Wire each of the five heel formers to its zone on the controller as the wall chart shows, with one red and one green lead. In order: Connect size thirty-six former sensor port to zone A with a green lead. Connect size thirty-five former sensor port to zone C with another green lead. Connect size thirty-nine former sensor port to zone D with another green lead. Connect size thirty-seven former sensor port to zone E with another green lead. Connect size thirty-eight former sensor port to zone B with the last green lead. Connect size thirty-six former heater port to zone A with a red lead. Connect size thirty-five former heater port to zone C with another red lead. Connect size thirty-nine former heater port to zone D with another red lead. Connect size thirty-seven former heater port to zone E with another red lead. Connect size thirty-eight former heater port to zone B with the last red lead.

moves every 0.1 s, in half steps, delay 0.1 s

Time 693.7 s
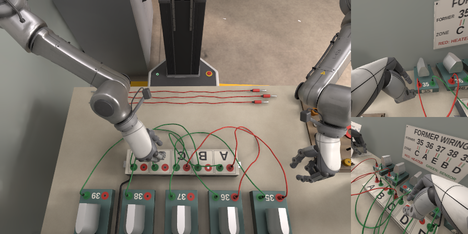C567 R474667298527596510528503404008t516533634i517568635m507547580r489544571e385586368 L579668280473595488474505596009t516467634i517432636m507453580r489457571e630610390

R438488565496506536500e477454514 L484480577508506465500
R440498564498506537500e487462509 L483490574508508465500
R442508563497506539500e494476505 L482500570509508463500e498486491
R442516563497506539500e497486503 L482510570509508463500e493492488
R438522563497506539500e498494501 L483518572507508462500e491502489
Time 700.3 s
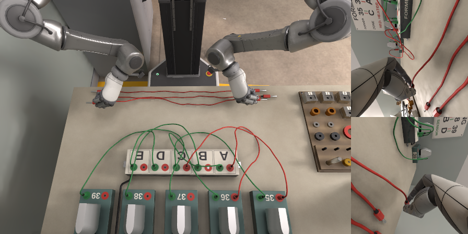C567 R411691349425566502492495400002t516537635i517562637m507548571r489545563e383602372 L563692349576565498505498600002t516463635i517439637m507453571r489455562e596605361

R507422440485514471500t501511497m500501497r500501498e468432511 L451428461504504528500t502488497r500499498e521426493
R509426434485514471500e471438513 L448430458504506528500e518430497
R509436432485512473500e480454511 L442436456505506526500
R509448432485512473500e485466510 L440444454505504524500
R506462441485512473500e484476512 L446458455506506529500
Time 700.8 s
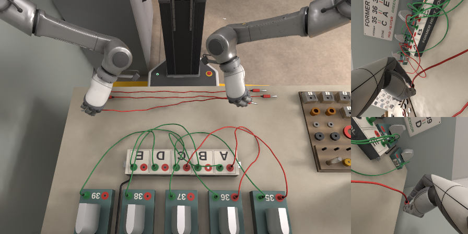C567 R414675332443582501479487403002t516537635i517562636m507549568r489546561e376589375 L549676338559581498510495599002t516464635i517439637m507452569r489454561e599590360

R504474451485512471500t501512496r500501499e483486514 L451468461508506531500t502486495i502514495m500500499
R505480454484514470500t502514496i503485495e486492513 L455476462507506533500t502484495i503516494
R506482452484514470500t502516495i503483494 L451480461505506533500t502482494i503518493
R506484443485514471500t502518494i503481493 L444486455505506535500t503480493i504520492
R507486440485512471500t502520493i503480492 L439488451507506535500t503478492i504522491
